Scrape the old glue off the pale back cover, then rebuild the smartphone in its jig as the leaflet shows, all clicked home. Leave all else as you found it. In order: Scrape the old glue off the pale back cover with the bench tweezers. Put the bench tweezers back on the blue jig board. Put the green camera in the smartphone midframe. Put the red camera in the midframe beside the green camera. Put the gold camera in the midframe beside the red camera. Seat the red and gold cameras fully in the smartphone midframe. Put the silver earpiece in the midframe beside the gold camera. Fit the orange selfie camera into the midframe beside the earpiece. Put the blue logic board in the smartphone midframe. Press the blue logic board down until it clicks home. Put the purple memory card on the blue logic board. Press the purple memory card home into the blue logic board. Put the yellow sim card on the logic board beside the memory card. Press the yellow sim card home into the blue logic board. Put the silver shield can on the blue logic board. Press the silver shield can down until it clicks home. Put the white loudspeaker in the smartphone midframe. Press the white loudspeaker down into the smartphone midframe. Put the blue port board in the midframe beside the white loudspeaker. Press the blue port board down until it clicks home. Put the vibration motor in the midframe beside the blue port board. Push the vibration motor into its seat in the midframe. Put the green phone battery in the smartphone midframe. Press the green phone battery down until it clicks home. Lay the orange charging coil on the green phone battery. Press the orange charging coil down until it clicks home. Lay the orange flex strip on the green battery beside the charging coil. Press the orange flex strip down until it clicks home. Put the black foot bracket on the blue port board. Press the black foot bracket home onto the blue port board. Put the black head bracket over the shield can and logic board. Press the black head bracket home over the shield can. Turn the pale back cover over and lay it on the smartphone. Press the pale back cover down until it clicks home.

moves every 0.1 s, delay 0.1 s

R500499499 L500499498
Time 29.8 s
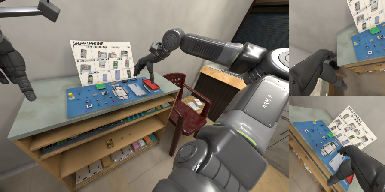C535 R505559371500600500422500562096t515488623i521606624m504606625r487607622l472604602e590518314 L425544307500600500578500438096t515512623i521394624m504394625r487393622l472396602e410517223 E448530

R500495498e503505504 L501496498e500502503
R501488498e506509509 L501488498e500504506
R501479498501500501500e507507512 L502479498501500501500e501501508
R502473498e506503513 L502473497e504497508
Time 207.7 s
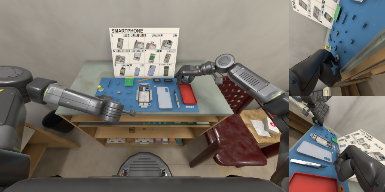C552 R547606354467594509409466525000t521545580i517547624m506544575r490540566l477539560e619574278 L442622320442582498512507401002t517467606i519442608m506456572r490460564l479461557e399557302 E500550

Lm500500497
Lm500500497r500500497
L499497499m500500497l500499498e501494501
L499489499e503484502
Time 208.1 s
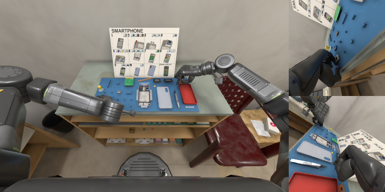C552 R547606354467594509409466525000t521545580i517547624m506544575r490540566l477539560e619574278 L442622320443582498512507401002t517467606i519442608m506456568r491460561l479461555e398557302 E500550

L500482500m500499498r499499499e504475503
L502479500t500498499i500502500l500499500e505472503
L506483503t500500501i499500502m500500508r500500507l500501506e511474505
L507490503t500497501i500503502m500501509e510483505
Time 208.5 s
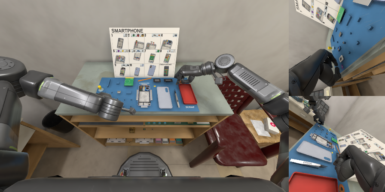C552 R547606354467594509409466525000t521545580i517547624m506544575r490540566l477539560e619574278 L442617320443582498512507401000t517464605i519446606m506456565r490459559l479460553e400549303 E500550

Lt500497501i500503501
Lt500496501
Lt500496500
Lt500503500i499494500
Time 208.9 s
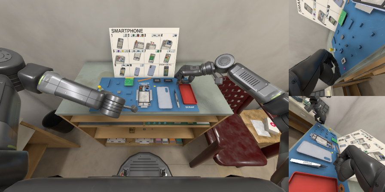C552 R547606354467594509409466525000t521545580i517547624m506544575r490540566l477539560e619574278 L444615321443582498512506401000t517461606i519448608m507457574r490460566l478461559e402545304 E500550

Lt500509499i499489499e503495501
Lt500511501i499489500
Li499492500
Lt500503500
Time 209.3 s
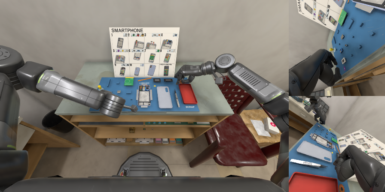C552 R547606354467594509409466525000t521545580i517547624m506544575r490540566l477539560e619574278 L444614321442582498512507401004t517467606i518439608m507457574r490460566l478461559e403543304 E500550

Lt500501499
L499499499500500498500
L497500498500500494500
L494501498500500489500
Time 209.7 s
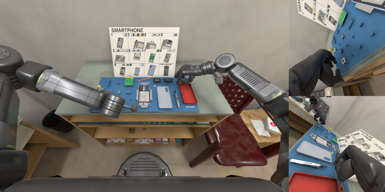C552 R547605354467594509409466525000t521545580i517547624m506544575r490540566l477539560e619574277 L444614321443582498513506401009t517471606i518435608m506457574r490460566l478461559e403543304 E500550

L491503497500501483500e461499474
L489503497500501479500e453501464
L488504496500501477500e452503457
L489504496500500478500
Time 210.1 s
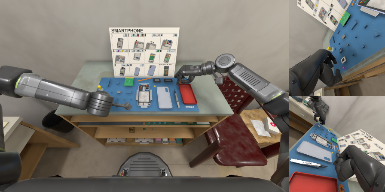C552 R547606354467594509409466525000t521545580i517547624m506544575r490540566l477539560e619574278 L442616320461592498513504401010t517471606i518435608m506457574r490460566l478461559e390543295 E500550

L492504497500500482500
L495502498500500487500
L497501499
hold
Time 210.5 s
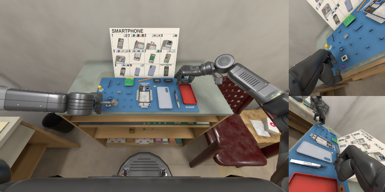C552 R547606354467594509409466525000t521545580i517547624m506544575r490540566l477539560e620574278 L440619320485599498513500401010t517471606i518435608m506457574r490460566l478461559e376546281 E500550

hold
L500499500501500500500
L500499499
hold
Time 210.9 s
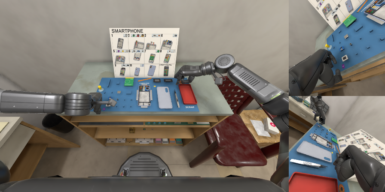C552 R547606354467594509409466525000t521545580i517547624m506544575r490540566l477539560e619574278 L439619320486599499513500401010t517471606i518435608m506457574r490460566l478461559e375546279 E500550

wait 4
L499500499
hold
hold
hold
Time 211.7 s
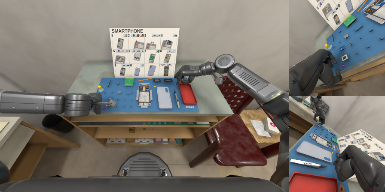C552 R547606354467594509409466525000t521545580i517547624m506544575r490540566l477539560e619574278 L439619320486599499513500401010t517471606i518435608m506457574r490460566l478461559e375547279 E500550

L501500500500500505500
L503501500500500511500
L505502500500500517500
L506503500500500521500e539495543
L507503500500500522500
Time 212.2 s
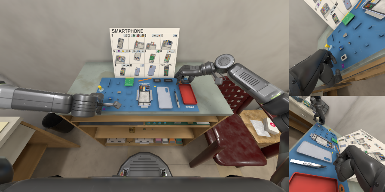C552 R547606354467594509409466525000t521545580i517547624m506544575r490540566l477539560e620574278 L440619320474597499513502401010t517471606i518435608m506457574r490460566l478461559e381546287 E500550

L506503500500501522500
L504503499500500518500
L502503499500500513500
L501505498500500507500
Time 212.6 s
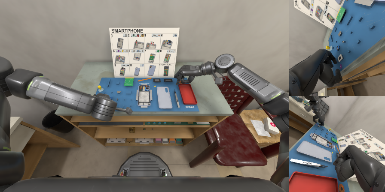C552 R547606354467594509409466525000t521545580i517547624m506544575r490540566l477539560e619574278 L441620320448585499511505401010t517471606i518435608m506457574r490460566l478461559e397546301 E500550

L500507499
L499506499
L499502499500500500500
hold
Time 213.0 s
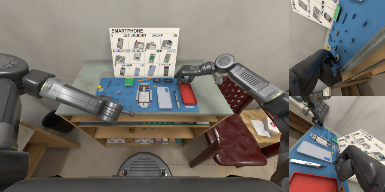C552 R547606354467594509409466525000t521545580i517547624m506544575r490540566l477539560e619574278 L441622320443582499511506401010t517471606i518435608m506457574r490460566l478461559e401548304 E500550

hold
Lt501498501i501503500
Lt501496501i501505500
hold
Li500505500
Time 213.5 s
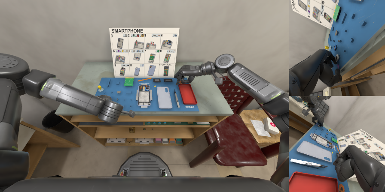C552 R547606354467594509409466525000t521545580i517547624m506544575r490540566l477539560e619574278 L441622320443582499511506401006t517469606i518438608m506457574r490460566l478461559e401548304 E500550

Lt500497500i500505500
Li500505500
Lt501497500i501505500
Lt501501499i500501499
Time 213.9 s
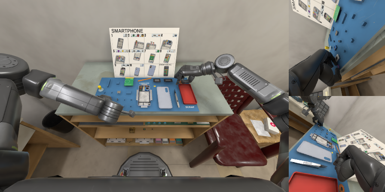C552 R547606354467594509409466525000t521545580i517547624m506544575r490540566l477539560e619574278 L441622320443582499511506401002t517467607i518442608m506457574r490460566l478461559e401548304 E500550

L499501499t501498498i501503498m500500498r500500498l501500499
Lm500500497r500500497l501500497
Lt501496499i501504498m500500497
Lt501497499m500500497r500500497
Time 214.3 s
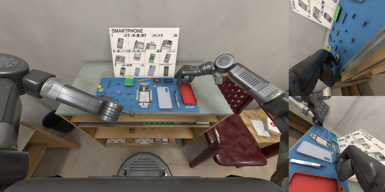C552 R547606354467594509409466525000t521545580i517547624m506544575r490540566l477539560e619574278 L441622320443582499511506401002t517467606i519442608m507456572r490460564l479461557e401548304 E500550

Lm500500497r500500497l500500498
Lm500500497l500500498
Lm500500497r500500497l500499498
hold
L499497499m500500497r499499498l500499499
L499490500
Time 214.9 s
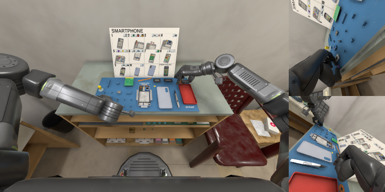C552 R547606354467594509409466525000t521545580i517547624m506544575r490540566l477539560e619574278 L441622320443582499511506401002t517466606i519442608m507456567r491460560l479460554e401548304 E500550

L500483500t500498499m500499499l500499499
L501479500i500503499r500499500e498485498
L506482503m500500502l500500501e505488501
L515488509500501500500r500500501e515488507
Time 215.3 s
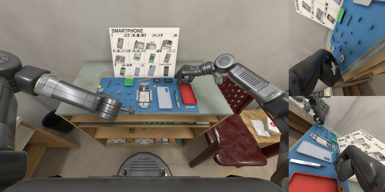C552 R547606354467594509409466525000t521545580i517547624m506544575r490540566l477539560e619574278 L441616320443582499511506401002t518467607i518443608m507456566r490459559l478459553e400545303 E500550

L524494514501502500500t500499499r500500501e528485513
L531498519e536488516
Re500499500 L535498521501502500500
L536499522501502500500
